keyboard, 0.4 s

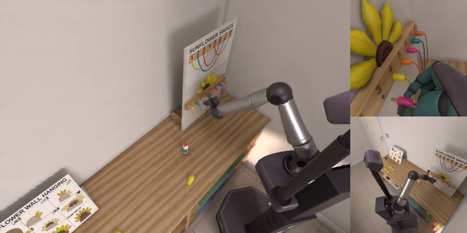R 200 1022 918, -51 69 51, 71 0 71, 3, tips 16 35 125, 15 62 125, 7 44 68, -10 41 61, -22 40 55. Base. Camera 2096, 0 79 62, 100 1 0

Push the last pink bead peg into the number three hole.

> a10 w12 q1 x3
